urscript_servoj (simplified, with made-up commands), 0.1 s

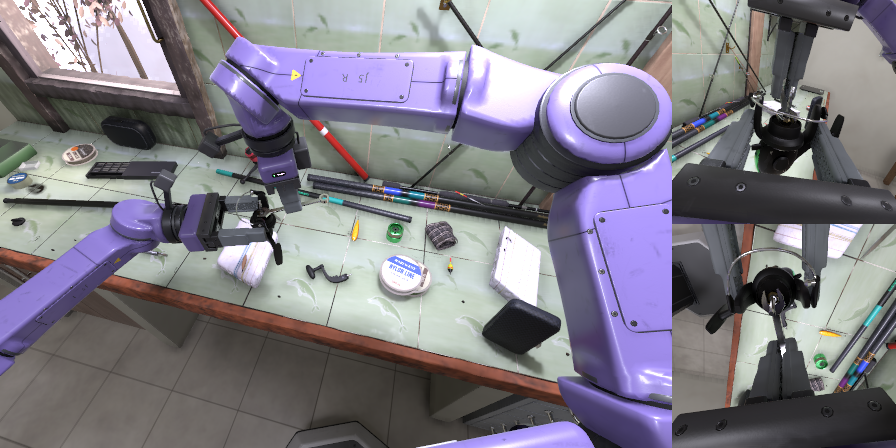R joints 120 9 74 80 82 111 -64, 490 9 284, 2 -10 -99, 100 6 1, 7. L joints 51 55 121 101 140 64 -105, 488 69 254, -7 -100 -1, -100 7 -1, 62. Torso joints 705. Base. Head -9 50. Camera 126 -11 656, 63 -10 -77, -15 -99 0
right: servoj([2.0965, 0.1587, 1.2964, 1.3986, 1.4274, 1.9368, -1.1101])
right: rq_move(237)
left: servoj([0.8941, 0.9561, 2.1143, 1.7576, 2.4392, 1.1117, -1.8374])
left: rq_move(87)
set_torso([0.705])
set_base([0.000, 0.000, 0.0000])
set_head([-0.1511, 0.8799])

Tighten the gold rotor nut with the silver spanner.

right: servoj([2.0936, 0.1582, 1.2964, 1.4049, 1.4268, 1.9425, -1.0444])
right: rq_move(255)
left: servoj([0.8930, 0.9565, 2.1161, 1.7587, 2.4421, 1.1115, -1.8389])
left: rq_move(114)
set_base([0.000, 0.000, -0.0004])
